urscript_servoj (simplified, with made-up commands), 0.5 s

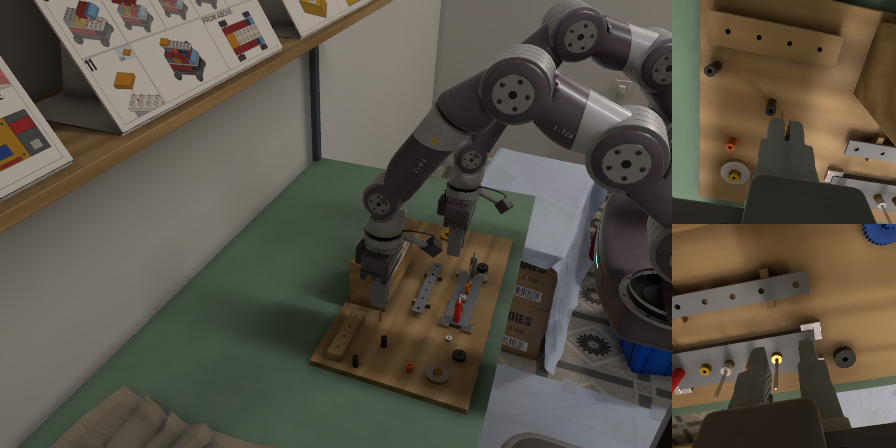R joints -21 28 32 95 0 25 20, 412 -51 109, 0 0 -100, 2 -100 0, 24. L joints 0 44 9 93 -1 32 1, 499 189 121, 1 0 -100, 2 -100 0, 2. Torso joints 747. Base. Camera 253 937 789, 34 -77 -54, -91 -40 -1
right: servoj([-0.3715, 0.4867, 0.5596, 1.6532, 0.0057, 0.4379, 0.3513])
right: rq_move(189)
left: servoj([-0.0011, 0.7748, 0.1584, 1.6301, -0.0089, 0.5660, 0.0242])
left: rq_move(248)
set_torso([0.747])
set_base([0.000, 0.000, 0.0000])

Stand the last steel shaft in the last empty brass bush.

right: servoj([-0.1245, 0.7093, 0.5111, 1.4367, -0.0074, 0.4808, 0.1163])
left: servoj([-0.2532, 0.5762, 0.2597, 1.9004, 0.0007, 0.4030, 0.2678])
left: rq_move(255)
set_base([0.000, 0.000, 0.0001])
